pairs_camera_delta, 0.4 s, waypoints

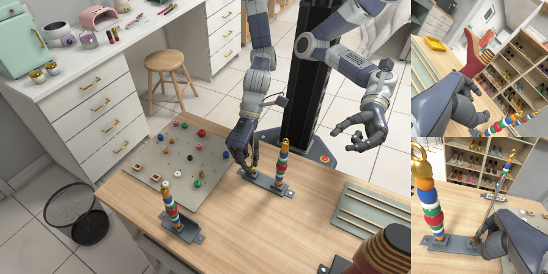R 131 82 751, 32 85 41, -76 49 -43, 3, tips 16 34 124, 16 61 125, 6 44 66, -10 42 59, -21 40 53. L 330 7 624, -91 41 -4, -32 -65 68, 21, tips 16 -21 125, 15 -72 125, 7 -44 74, -10 -40 66, -22 -39 60. Base. Camera 652, -9 -70 -71

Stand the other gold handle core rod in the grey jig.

R: position x=+2 y=+8 z=+8 grip=-3 thumb thumb_x=+1 thumb_y=+5 thumb_z=-1 index index_x=+1 index_y=-5 index_z=-1 middle middle_x=+0 middle_y=+0 middle_z=+0 ring ring_x=+0 ring_y=+0 ring_z=+0 little little_x=+0 little_y=+0 little_z=+0 | L: position x=+0 y=+0 z=+0 grip=+1 thumb thumb_x=+0 thumb_y=+1 thumb_z=+0 index index_x=+0 index_y=+0 index_z=+0 middle middle_x=+0 middle_y=+0 middle_z=+0 ring ring_x=+0 ring_y=+0 ring_z=+0 little little_x=+0 little_y=+0 little_z=+0 | base forward=+0 left=+0 turn_left=+0.0
